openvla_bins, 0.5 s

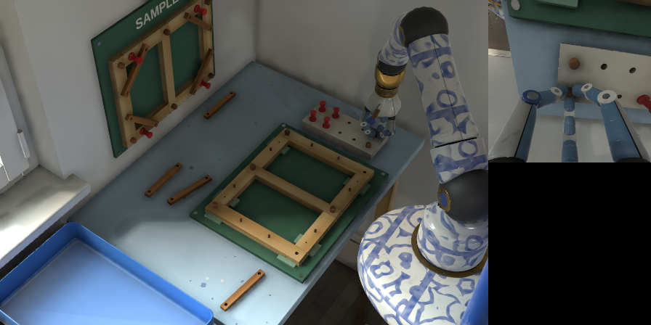R 367 -83 1907, 0 69 73, -51 -62 59, 9, tips 0 -12 146, 11 7 146, -11 6 146. Base. Camera 1352, 0 -69 -72

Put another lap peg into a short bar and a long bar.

123 119 105 128 128 128 0 128 128 128 128 128 128 128 128 128 128 128 128
